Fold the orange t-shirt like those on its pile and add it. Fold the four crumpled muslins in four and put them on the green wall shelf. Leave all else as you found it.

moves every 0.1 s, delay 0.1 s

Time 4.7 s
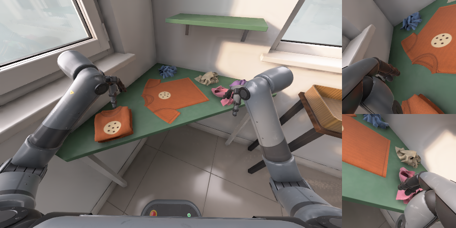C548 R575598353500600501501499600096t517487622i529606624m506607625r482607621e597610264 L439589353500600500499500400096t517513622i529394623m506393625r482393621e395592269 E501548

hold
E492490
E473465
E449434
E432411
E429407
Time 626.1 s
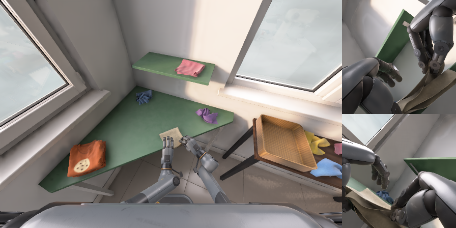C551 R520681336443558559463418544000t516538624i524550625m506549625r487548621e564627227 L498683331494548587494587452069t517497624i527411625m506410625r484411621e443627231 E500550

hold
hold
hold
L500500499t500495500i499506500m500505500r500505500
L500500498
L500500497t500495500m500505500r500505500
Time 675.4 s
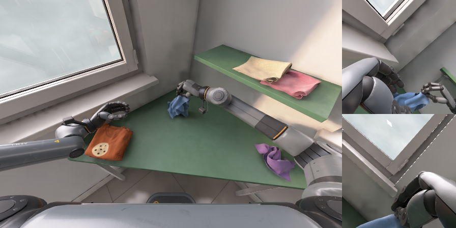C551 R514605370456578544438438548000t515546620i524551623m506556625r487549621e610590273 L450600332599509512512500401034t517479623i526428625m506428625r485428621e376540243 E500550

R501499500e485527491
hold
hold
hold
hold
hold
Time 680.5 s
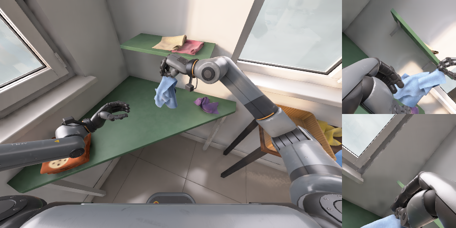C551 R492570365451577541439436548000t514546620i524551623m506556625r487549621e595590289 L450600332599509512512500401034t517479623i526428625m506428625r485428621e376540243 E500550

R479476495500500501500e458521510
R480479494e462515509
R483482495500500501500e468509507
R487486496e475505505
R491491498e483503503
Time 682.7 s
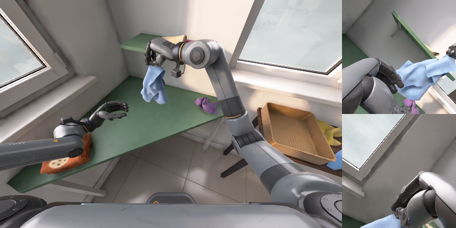C551 R480558361447576536437436543000t514546620i524551623m506556625r487549621e571598293 L448599333598509515515500401034t517479623i526428625m506428625r485428621e377538241 E500550

R498498498500489501500 L489492502500496500500
R498498498500489501500 L489492502500496500500
R498498497500489500500 L489492502500496500500
R497498497500489500500 L489492502500497500500
R497498498500488500500 L490493501500497500500
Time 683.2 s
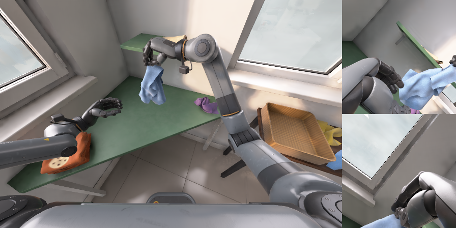C551 R479558359440576525430435529000t514546620i524551623m506556625r487549621e568597295 L442595334597509522522500402034t517479623i526428625m506428625r485428621e378533238 E500550

R497498498500488500500e497493506 L491494501501497500500
R498498498500489500500 L492494502501497500500
R498498497500489500500 L493495502
R497498497500489501500 L494496501500498500500
R497498498500489501500 L495496500
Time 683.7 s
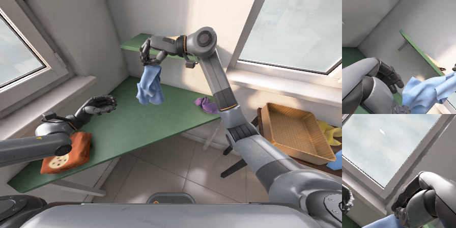C551 R477556357436576511425435513000t515546620i524551623m506556625r487549621e564593298 L437591335596509526526500404034t517479623i526428625m506428625r485428621e379530236 E500550

R497498498500489500500 L495496501500498499500
R497498498500489499500 L495497501
R497498497500489500500 L496497501500498500500
R497498497500489500500e495489507 L496497500
R497499497500489500500 L496497500500499500500
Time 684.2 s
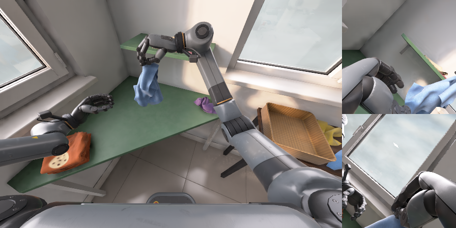C551 R476555355435576497424435497000t515546620i524551623m506556625r487549621e560588302 L434590336595509530530500405034t517479623i526428625m506428625r485428621e379529235 E500550

R497498498500489500500e497485508 L496497500500499500500
R497498498500489500500 L496497501500499500500
R497498498500489500500e495484508 L497498501500499500500
R496499497500488500500 L498498500500499500500
R497498498500490500500 L499499500
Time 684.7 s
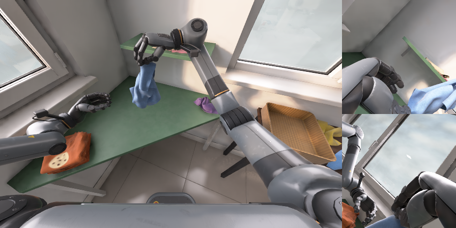C551 R474554353437576484427435481000t515546620i524551623m506556625r487549621e557579306 L432588336594509531532500405034t517479623i526428625m506428625r485428621e380527234 E500550

R497498497500491501500 L499499500
R498499498500493500500e498489503
R499500499500496500500
R500499500500498500500
hold
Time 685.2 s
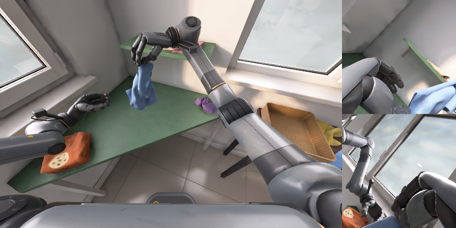C551 R473554352439575476430434472000t515546620i524551623m506556625r487549621e555575308 L432588336594509532532500405034t517479623i526428625m506428625r485428621e380527234 E500550

R500500500
hold
hold
hold
hold
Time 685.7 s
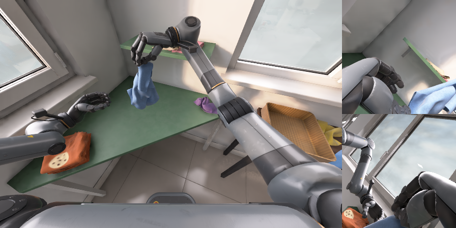C551 R473554352439575475430434472000t515546620i524551623m506556625r487549621e555575308 L432588336594509532532500405034t517479623i526428625m506428625r485428621e380527234 E500550

hold
hold
hold
hold
hold
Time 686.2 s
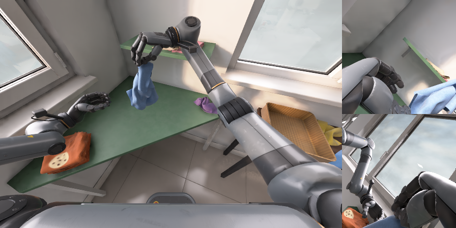C551 R473554352439575475430434472000t515546620i524551623m506556625r487549621e555575308 L432588336594509532532500405034t517479623i526428625m506428625r485428621e380527234 E500550

hold
hold
hold
hold
hold
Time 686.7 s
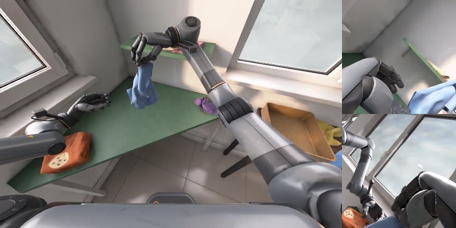C551 R473554352439575475430434472000t515546620i524551623m506556625r487549621e555575308 L432588336594509532532500405034t517479623i526428625m506428625r485428621e380527234 E500550

hold
hold
hold
hold
hold
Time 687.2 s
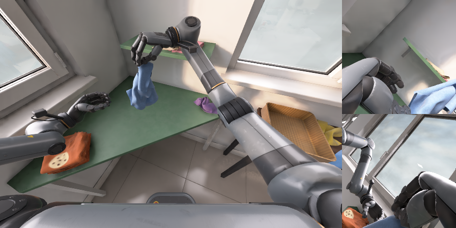C551 R473554352439575475430434472000t515546620i524551623m506556625r487549621e555575308 L432588336594509532532500405034t517479623i526428625m506428625r485428621e380527234 E500550

hold
hold
hold
hold
hold
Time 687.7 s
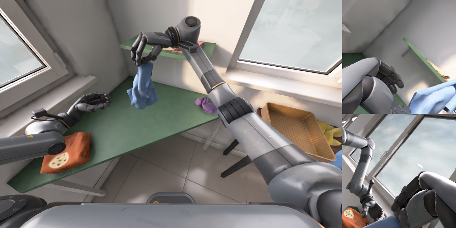C551 R473554352439575475430434472000t515546620i524551623m506556625r487549621e555575308 L432588336594509532532500405034t517479623i526428625m506428625r485428621e380527234 E500550

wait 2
L501505499500499500500
L502510498
L504516497500499500500
L505521497500498500500
L508524497500497500500
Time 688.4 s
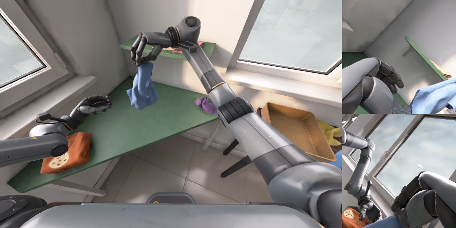C551 R473554352439575475430434472000t515546620i524551623m506556625r487549621e555575308 L433593335594509533533500406034t517479623i526428625m506428625r485428621e379531236 E500550

L512525497500496500500
L516523499500496500500
L518520501500496500500
L519516502499496500500
L520512502499496500500
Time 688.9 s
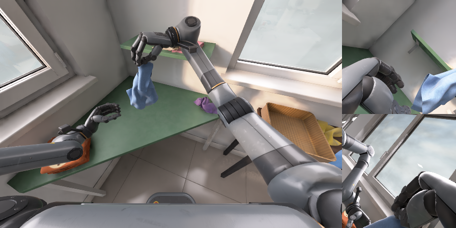C551 R473554352439575475430434472000t515546620i524551623m506556625r487549621e555575308 L441606335591508540540500408034t517479623i526428625m506428625r485428621e376541243 E500550

L517508503500497501500
L512505502
L506502501
hold
hold
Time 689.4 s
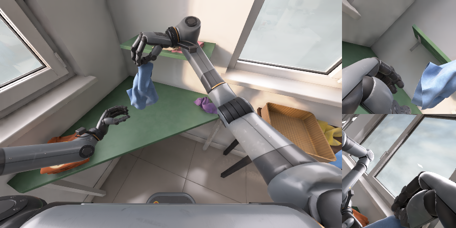C551 R473554352439575475430434472000t515546620i524551623m506556625r487549621e555575308 L447609336590509543543500410034t517479623i526428625m506428625r485428621e376545245 E500550

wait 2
L500501500501499498500
L501502500502499495500
L501503500503500492500
L502503500505500491500
L504503500506500489500
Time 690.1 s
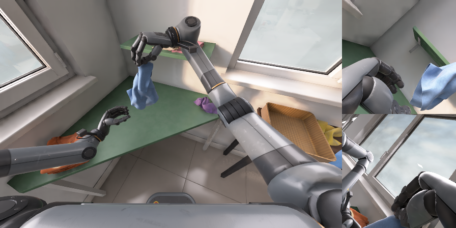C551 R473554352439575475430434472000t515546620i524551623m506556625r487549621e555575308 L447609337590500544544500410034t517479623i526428625m506428625r485428621e376550247 E500550

L506503501505500489500
L508503502505500490500
L509503501504500491500
L510502501503500492500
L511501502503500494500e504513511
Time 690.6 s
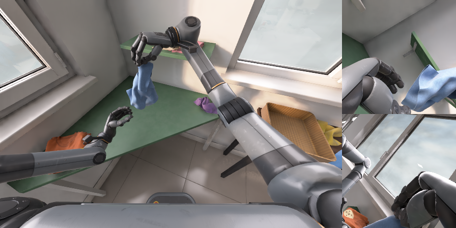C551 R473554352439575475430434472000t515546620i524551623m506556625r487549621e555575308 L451610337588479543544500410034t517479623i526428625m506428625r485428621e377562252 E500550

L511500503502500496500e504510510
L512499504
L514498505
L517495507
L517494508
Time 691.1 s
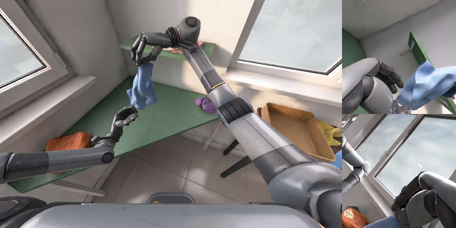C551 R473554352439575475430434472000t515546620i524551623m506556625r487549621e555575308 L457610340587474543544500410034t517479623i526428625m506428625r485428621e379566256 E500550

L516495508
L512496506
L509496504
hold
L502499500
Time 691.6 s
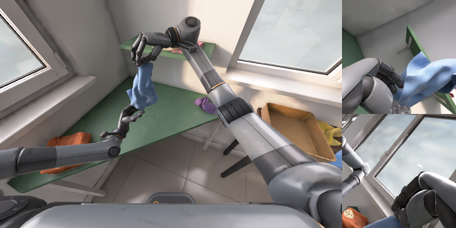C551 R473554352439575475430434472000t515546620i524551623m506556625r487549621e555575308 L464607343587474543544500410034t517479623i526428625m506428625r485428621e380568259 E500550

hold
L500500500
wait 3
L501499500t500498500i500502500m500503500r500502500
L503498501t500495500i500504500m500505500r500505500
L504497501501501500500i500504500m500506500
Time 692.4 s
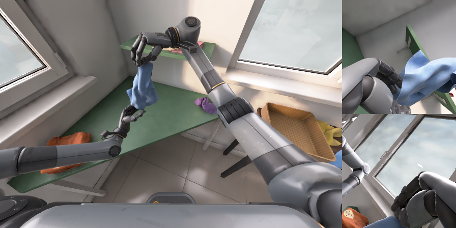C551 R473554352439575475430434472000t515546620i524551623m506556625r487549621e555575308 L465607343587474543544500410031t517477623i526429625m506430625r485430621e380568259 E500550

L503498501t500496500i500504500m500506500r500505500
L502499501t500497500i500504500m500506500r500505500
Lt500497500i500504500m500506500r500505500
L501499500t500497500i500505500m500506500r500505500
Lt500496500i500505500m500506500r500505500
